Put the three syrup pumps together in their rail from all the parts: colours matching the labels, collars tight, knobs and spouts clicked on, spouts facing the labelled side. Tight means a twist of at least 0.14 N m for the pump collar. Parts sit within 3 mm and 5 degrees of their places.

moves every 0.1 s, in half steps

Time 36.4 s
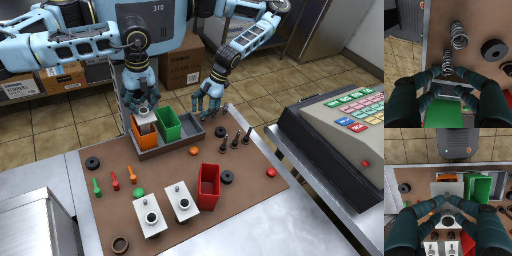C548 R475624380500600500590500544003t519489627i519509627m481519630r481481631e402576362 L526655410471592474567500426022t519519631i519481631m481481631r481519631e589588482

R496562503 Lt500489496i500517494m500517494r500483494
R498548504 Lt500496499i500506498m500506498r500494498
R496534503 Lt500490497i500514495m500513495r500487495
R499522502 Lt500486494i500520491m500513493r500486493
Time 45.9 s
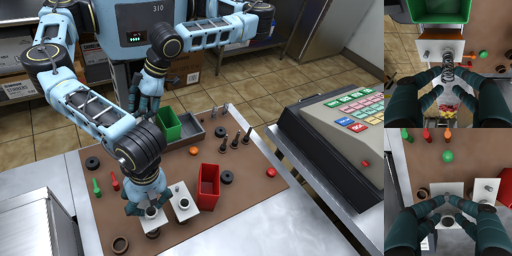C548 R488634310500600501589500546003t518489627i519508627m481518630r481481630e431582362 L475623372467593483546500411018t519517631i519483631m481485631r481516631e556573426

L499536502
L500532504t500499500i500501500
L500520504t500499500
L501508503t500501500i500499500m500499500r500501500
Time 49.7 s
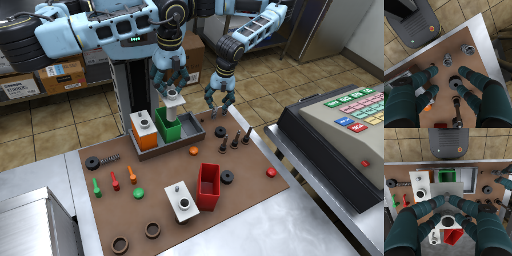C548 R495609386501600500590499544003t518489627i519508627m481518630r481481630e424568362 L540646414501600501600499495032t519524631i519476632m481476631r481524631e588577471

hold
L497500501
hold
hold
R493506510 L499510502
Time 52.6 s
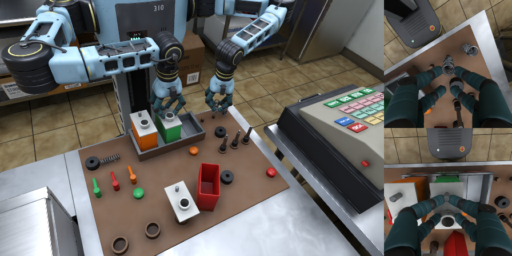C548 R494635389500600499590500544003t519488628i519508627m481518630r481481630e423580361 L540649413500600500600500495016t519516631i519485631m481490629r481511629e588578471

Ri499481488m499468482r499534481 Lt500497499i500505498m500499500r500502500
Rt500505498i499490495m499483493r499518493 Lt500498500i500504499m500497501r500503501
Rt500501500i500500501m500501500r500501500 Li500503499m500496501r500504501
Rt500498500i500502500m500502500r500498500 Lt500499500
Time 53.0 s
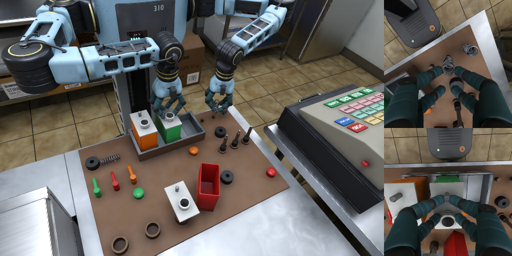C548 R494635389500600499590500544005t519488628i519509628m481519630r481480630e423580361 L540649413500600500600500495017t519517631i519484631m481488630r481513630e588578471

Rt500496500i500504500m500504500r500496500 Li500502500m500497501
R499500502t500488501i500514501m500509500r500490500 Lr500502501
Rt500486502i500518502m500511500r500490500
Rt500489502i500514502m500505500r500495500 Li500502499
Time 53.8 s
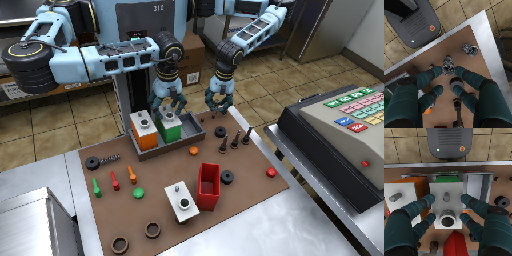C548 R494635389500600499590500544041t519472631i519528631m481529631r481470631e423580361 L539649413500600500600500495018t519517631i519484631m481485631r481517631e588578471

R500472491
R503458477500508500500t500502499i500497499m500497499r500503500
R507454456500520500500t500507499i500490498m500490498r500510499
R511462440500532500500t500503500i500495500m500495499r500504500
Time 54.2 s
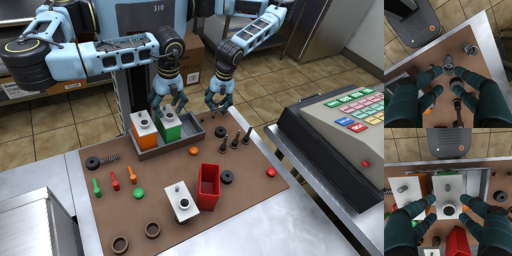C548 R495630385500600499592500540036t519474630i519526630m481526630r481473630e423578361 L539649413500600500600500495018t519517631i519484631m481484631r481517631e588578471

R513470432501540498500t500512497i500483495m500482495r500517495
R513480428500544500500t500502500i500498500m500498500r500503500e497488501 L491492495
R514488426500546500500t500507499i500491498m500491498r500510498e502492501 L476480485
R514492426500546500500t500497502i500506503m500506503r500495503e508490502 L456460468
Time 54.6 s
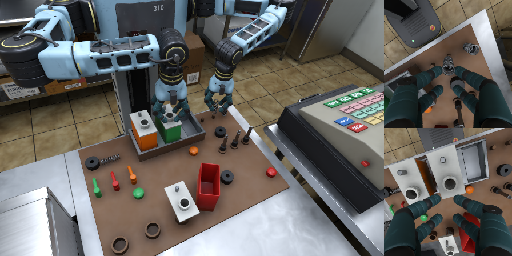C548 R498626373500600500599500516019t519481630i519516629m481516629r481483629e422576361 L538648413500600500600500495018t519517631i519484631m481484631r481517631e587577469

R515494424498546499500 L433442452
R515496424498546499500t500498501i500504502m500505502r500496502 L417428439502500501500
R514498426498546499500i500501501 L408422434
R514500426498546499500 L404420432502500501500e437456400
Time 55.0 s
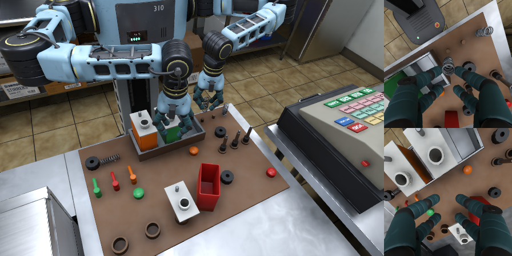C548 R501625360500600500599500488025t519479631i519520631m481520631r481480631e424576361 L526637403500600501600500495018t519517631i519484631m481484631r481517631e581571454

R514500426498546499500 L404420434e429454407
R514500426498546499500 L404420434502500501500
R515502427498546499500 L405424435
R515504431498542499500 L416434441
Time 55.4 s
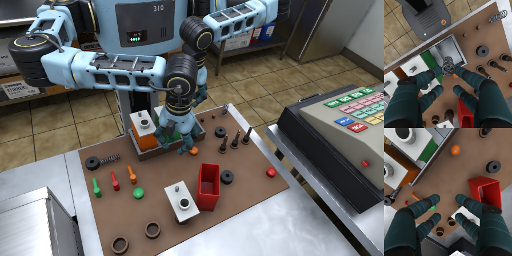C548 R503625346500600501592501461024t519480631i519520631m481520631r481480631e429576362 L510623391500600503600500495017t519517631i519484631m481484631r481517631e568564438

R513508439498536499500 L432452453499500502500
R510508455498524499500 L453470469
R505506478498514499500
hold
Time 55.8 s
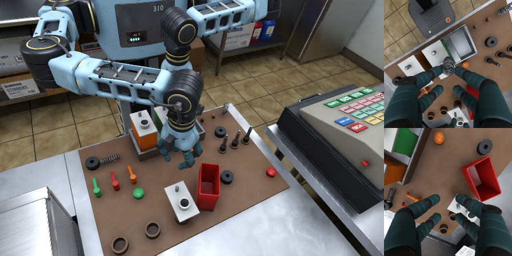C548 R505627337500600501584501446024t519480631i519520631m481520631r481480631e433577363 L500617384500600503600500495017t519517631i519484631m481484631r481517631e559561431

hold
L499500502
hold
hold
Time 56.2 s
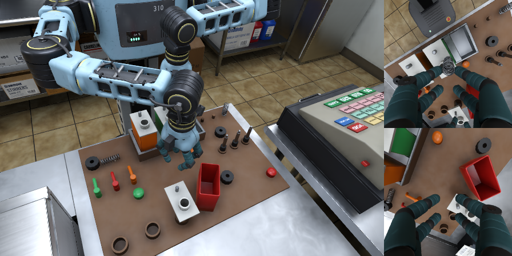C548 R505627337500600500584500446024t519480631i519520631m481520631r481480631e433577363 L500617384499600503600501495017t519517631i519484631m481484631r481517631e559561431

L495502493
L489506486
L485510477503500499500
L483512473
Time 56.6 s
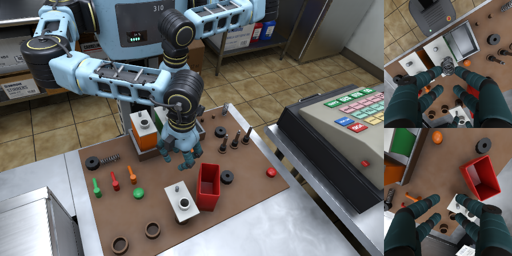C548 R505627337500600500584500446024t519480631i519520631m481520631r481480631e433577363 L499618381500600503600501495017t519517631i519484631m481484631r481517631e557562429

L483510476503500499500
L489508483
L494506490
L497508496
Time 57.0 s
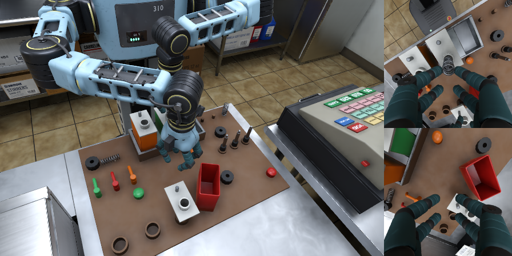C548 R505627337500600500584500446024t519480631i519520631m481520631r481480631e433577363 L496619378500600505600500495017t519517631i519484631m481484631r481517631e553563426

L499508502
L501508503
L501506503
L501506503
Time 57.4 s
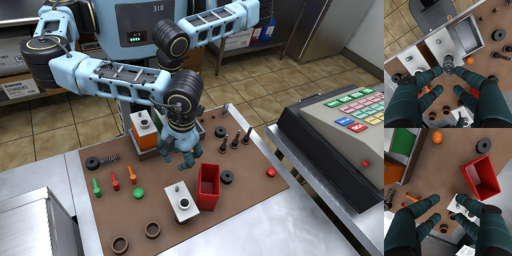C548 R505627337500600500584500446024t519480631i519520631m481520631r481480631e433577363 L496621377500600505600500495017t519517631i519484631m481484631r481517631e553564426

L499506502
L499508502
Lm500501500r500499500
Li500503500
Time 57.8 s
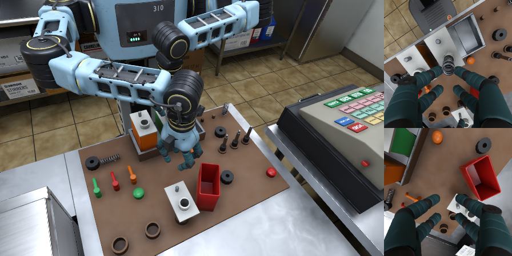C548 R505627337500600500584500446024t519480631i519520631m481520631r481480631e433577363 L496622377500600505600500495017t519517631i519484631m481484631r481517631e553564426

hold
Li500502500
hold
Li500501499m500499500
Lr500501500
L501500503
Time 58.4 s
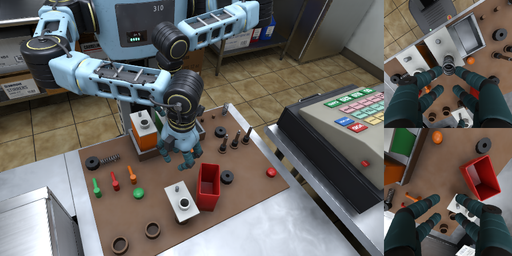C548 R505627337500600500584500446024t519480631i519520631m481520631r481480631e433577363 L496622377500600505600500495016t519517631i519485631m481485631r481516631e553564426

L502500505
hold
hold
Lr500499500
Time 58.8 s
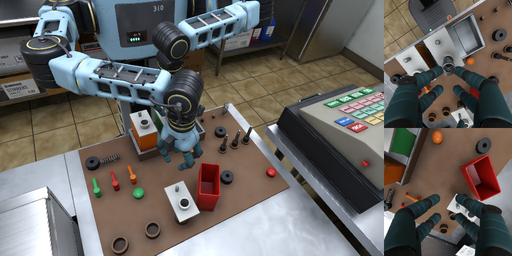C548 R505627337500600500584500446024t519480631i519520631m481520631r481480631e433577363 L496622378500600505600500495016t519517631i519485631m481484631r481517631e553564426

Lm500501500
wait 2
Lt500497499i500503499m500502499r500498499
Li500504499m500502499
Lt500497499m500502499r500498499
hold
L501498503
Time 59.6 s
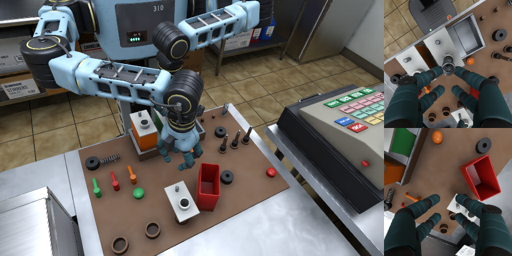C548 R505627337500600500584500446024t519480631i519520631m481520631r481480631e433577363 L496622378500600505600500495015t519516631i519485631m481487630r481514630e553564426

L500498504r500499500
L501496507
L501498507
L501498507
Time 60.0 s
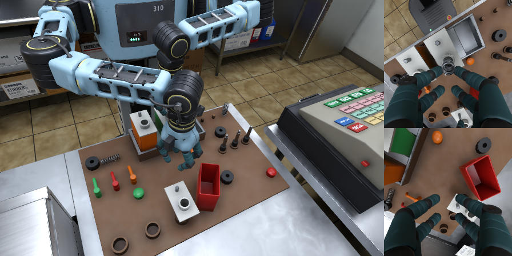C548 R505627337500600500584500446024t519480631i519520631m481520631r481480631e433577363 L497622378500600505600500495015t519516631i519485631m481487630r481514630e554564427

hold
hold
hold
hold
L500500500
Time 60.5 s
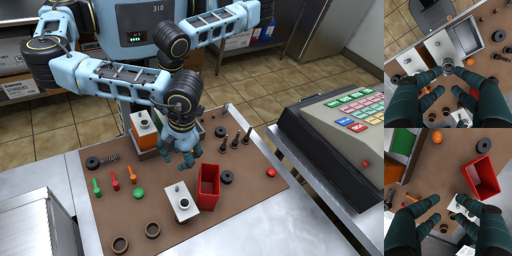C548 R505627337500600500584500446024t519480631i519520631m481520631r481480631e433577363 L497622378500600505600500495015t519516631i519485631m481487630r481513630e554564427

hold
L500502500
L499504502
L499504502
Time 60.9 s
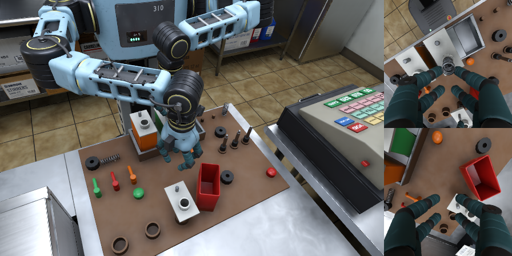C548 R505627337500600500584500446024t519480631i519520631m481520631r481480631e433577363 L497623378500600505600500495015t519516631i519485631m481487630r481513630e554564426

L499504502
L499504502
hold
hold
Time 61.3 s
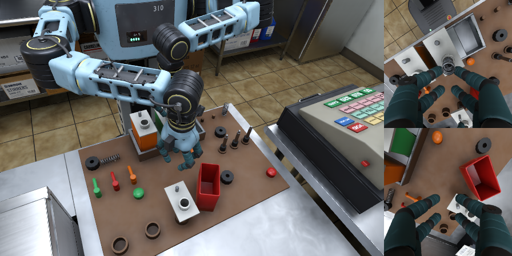C548 R505627337500600500584500446024t519480631i519520631m481520631r481480631e433577363 L497623378500600505600500495015t519516631i519485631m481487630r481513630e554565426

hold
R483494507502518496500 L499502502503500499500
R466490514505536491500t500499500i500502500m500502500r500498500 L500504500507500499500
R447484520509558487500e421500486 L499506497510500498500
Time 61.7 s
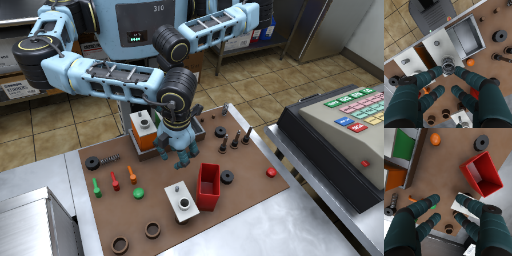C548 R503626338502600501579499439025t519479631i519520631m481520631r481480631e429577362 L497624378500600506600500495015t519516631i519485631m481487630r481513630e553565426

R439482522512570486500t500497500i500503500m500503500r500497500e408498491 L497508496511500497500
R436482523516578486500e408500495 L497510496510500498500
R436482523521580486500t500497500i500503500m500503500r500497500e410502500 L498514499508500497500
R437482526523580487500 L502520501
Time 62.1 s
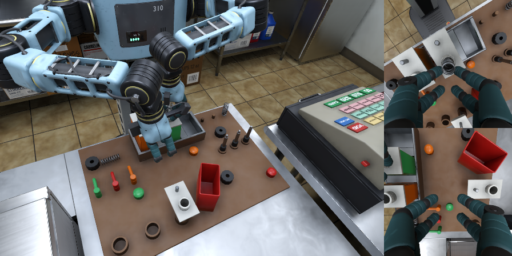C548 R491623342514599506540500408032t519476631i519524631m481524631r481476631e413577360 L496626377502599513600499495015t519516631i519485631m481487630r481513630e550567424

R437480526526578489500 L502528501
R437480526528578490500 L501532503
R435482525530578491500 L501530503i500503499
R436484523531578492500 L501520503t500499500i500501500
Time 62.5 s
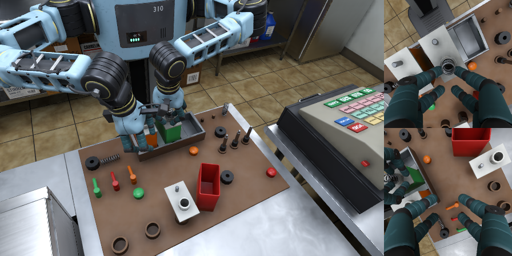C548 R481620346526596512495514401033t519475631i519525631m481525631r481475631e397579363 L496631377502599513600499495015t519516631i519485631m481487630r481513630e550569423

R436484523535576493500 L501508503t500501500i500499500m500499500r500501500
R437486526537576494500 Lt500503500i500497500m500496500r500504500
R437488526538574497500 Lt500505500i500495500m500495500r500505500
R437494526539574498500e426502543 Li500495500m500495500r500505500
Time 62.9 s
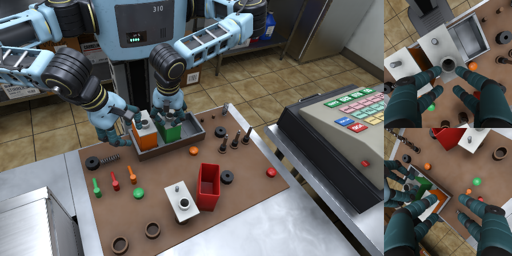C548 R470618350536592518454534418033t519475631i519525631m481525631r481475631e382580369 L496632377502599513600499495023t519520631i519481631m481483630r481517630e550570423

R435498525542572497500 L503496504m500495501r500504501
R435504525544572498500 L510482503m500496501r500504501
R437512526546570499500 L521470504m500498501r500502501
R441520523549568501500 L548466503499500502500
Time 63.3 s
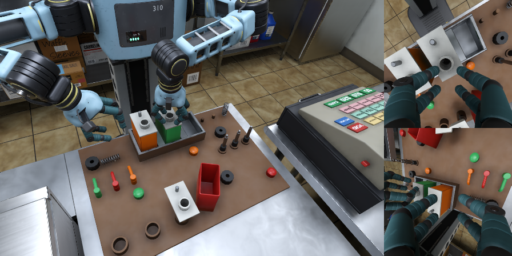C548 R460618353545586522429550450033t519475631i519525631m481525631r481475631e369582378 L498630377502599513600499495027t519522631i519478631m481480631r481520631e551568424

R445528523551566502500 L579474505497500501500i500502499
R451538520552564504500 L607490506495500502500t500497499i500505498m500503499r500496499
R457546518552564504500 L625506506493500501500t500500501i500501500m500499500r500499500
R463554515554562505500 L633518508491500500500t500498499i500504499m500503499r500496499
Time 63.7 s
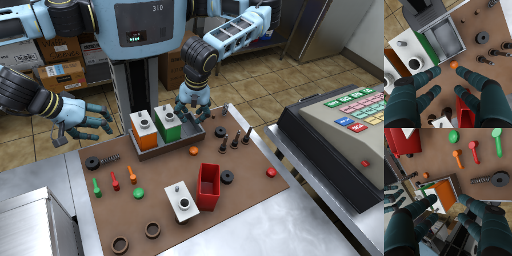C548 R451626357556578528418557504033t519475631i519525631m481525631r481475631e361584387 L517628377500600510600500495024t519521631i519481630m481480630r481519631e562568431

R469558511555560506500 L633526508491500500500t500498500m500503500
R477562510557558507500 L633530508491500500500t500499500i500499501m500500501r500501501
R482564509559558508500 L632534506491500500500t500501501
R488566505559556508500 L631536507492500498500i500497501
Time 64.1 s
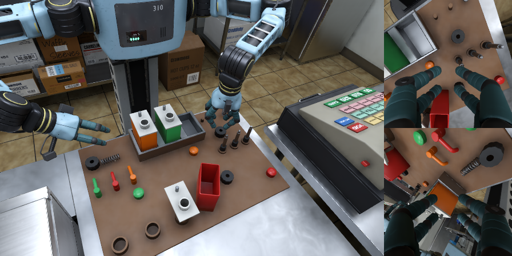C548 R447636358564569533426544551033t519475631i519525631m481525631r481475631e357585392 L539633378500600504600501495023t519520631i519481631m481481631r481519631e574571442

R491568504561554509500 L624536508492500498500
R495568504562552510500 L602534508494500499500m500499500r500501500
R496568503562548512500 L574528505
R497564501554540510500 L543518504496500498500
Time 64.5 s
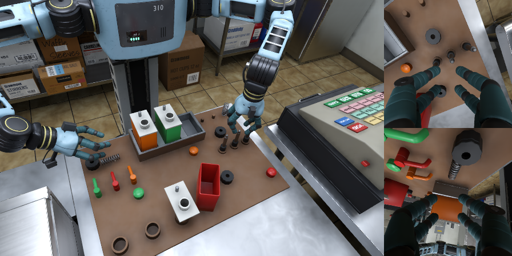C548 R446648359571560537444515582033t519475631i519525631m481525631r481475631e358587391 L556639379500600501600500495024t519520631i519480631m481480631r481520631e580575450

R499556502543532509500
R499536502 L505502503
R498518504512510504500
hold
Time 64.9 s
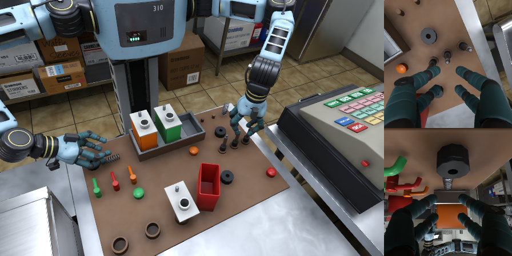C548 R446654359573556538454500589033t519475631i519525631m481525631r481475631e360588389 L557639379501600500600499495024t519520631i519480631m481480631r481520631e581575451

R501500503500500500500
hold
hold
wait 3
R503496504
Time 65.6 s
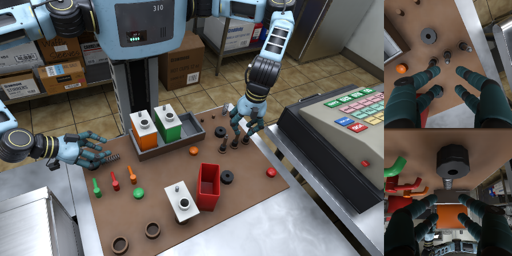C548 R446654359573556538454500589033t519475631i519525631m481525631r481475631e360589389 L557639379501600500600499495024t519520631i519480631m481480631r481520631e581575451

hold
hold
hold
R504512505 L499514502
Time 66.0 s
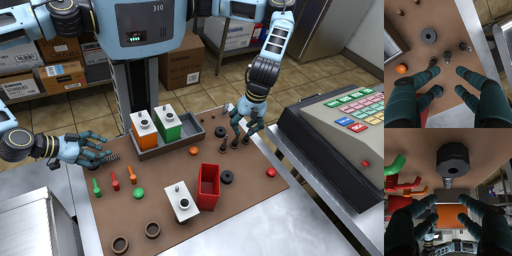C548 R446654359573556538454500589033t519475631i519525631m481525631r481475631e360588389 L557640379501600500600499495024t519520631i519480631m481480631r481520631e581575451

R508526506 L498532504
R511536506 L497550505499500502500
R511538506 L499560506
R508538506 L500560504e498516495
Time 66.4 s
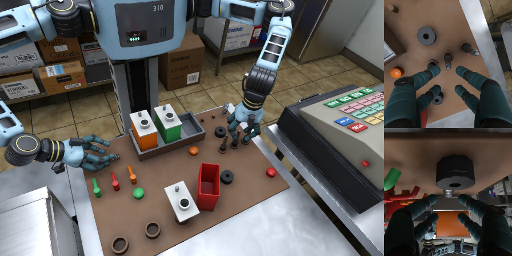C548 R448660359573556538453500589033t519475631i519525631m481525631r481475631e362590386 L557648379500600500600500495024t519520631i519480631m481480631r481520631e581578451

R505536507t500505500i500495500m500495500r500505500 L500554504t500494500i500505500m500505500r500494500e497518492
R504524505 L501542503e496512491
R503512504t500505500i500494500m500495500r500505500e506500492 L501530503t500494500i500505500m500505500r500494500e497512496
Rt500505500i500494500m500495500r500505500 L501518503t500494500i500505500m500505500r500494500
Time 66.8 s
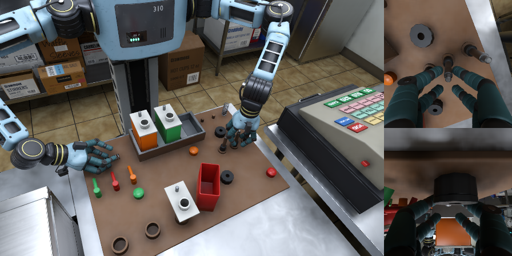C548 R449664360573556538454500589024t519480631i519520631m481521631r481479631e363592385 L557655379500600500600500495014t519514631i519484631m481484631r481515631e580581450

R499498502t500501500i500498500m500499500r500501500 Li500505500m500505500
Rt500507497i500488496m500489496r500512496 Lt500496498i500506498m500506498r500494498
Rt500514494i500479490m500479491r500522491 Lt500491496i500514494m500513494r500487494
Rt500516493i500476488m500476489r500524489 Lt500488494i500519491m500517492r500483491
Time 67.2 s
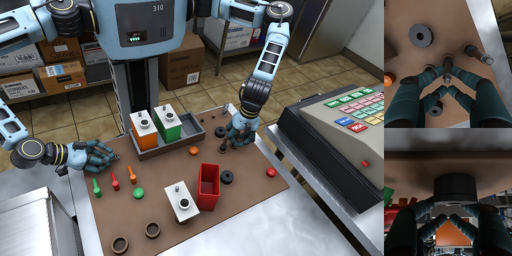C548 R449664360573556538454500589015t519484630i519515630m481507626r481494627e363591385 L557656379500600500600500495007t519511631i519488631m481493629r481506629e580581450

Rm500484492r500516492 Lt500489495i500517492m500512494r500488493
R501496503t500514495i500479490m500490495r500510495 L501496503t500489495m500511495r500489494
R501490503t500513496i500480492m500491497r500509496 L501492503t500489495i500518491r500488494
R501470503t500512496i500481492m500493497r500508497 L501482503t500488495i500519491m500512494
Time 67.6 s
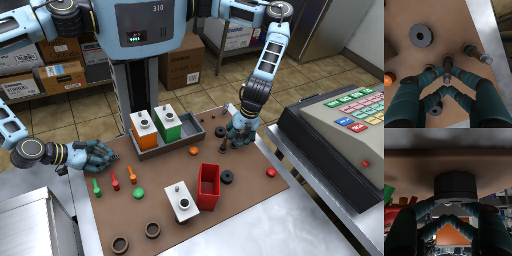C548 R449663360573556538454500589015t519485630i519515630m481506627r481494627e363591385 L557655379500600500600500495006t519510630i519488631m481494629r481505628e580581450

R501452503496498500500t500511496i500483493m500494497r500506497 L499472502
R501438503480488494500t500509497i500485494m500497498r500503498 L498464504
R501436503464476488500t500507498i500488496m500499500r500501500 L498464504
R503438504448464482500t500506498i500490496m500501500r500499500 L501474503
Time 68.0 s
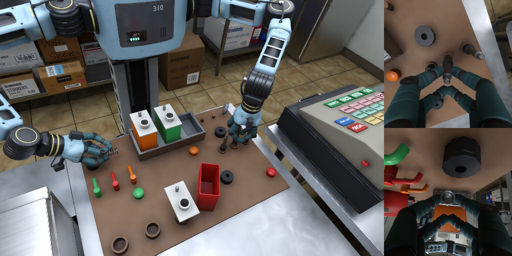C548 R449654360572559536447514584015t519484630i519516631m481507627r481493627e360588388 L557650379500600500600500495006t519510630i519488631m481494628r481505628e581579451

R504444505439456479500t500505499i500491497m500501501r500499501
R504446505434452479500i500492497m500502501r500498501 L501496503
R505448507431450480500t500504499m500502501r500498501
R507448508431448480500i500494498m500503501r500497501
